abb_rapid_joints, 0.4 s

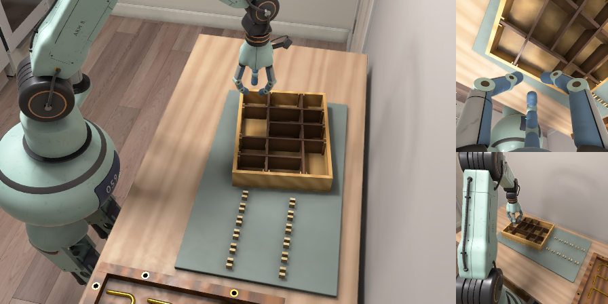R joints -30 25 99 -2 52 114, 429 256 171, -2 1 -100, 13 -99 -1, 32, tips 0 -24 147, 20 12 147, -21 12 147. Torso joints 312. Base. Camera 578 -768 1024, -14 67 -73, 98 21 0
MoveAbsJ [-30.4,25.2,99.0,-2.2,52.0,114.0], vmax, fine, tool0;
g_MoveTo 32.1;
Set_thumb [0.0,-24.3,146.9];
Set_index [20.3,12.0,146.6];
Set_middle [-21.0,12.1,146.7];
Set_torso [311.8];
Set_base [0.0,0.0,0.0];

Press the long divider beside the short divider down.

Stop;
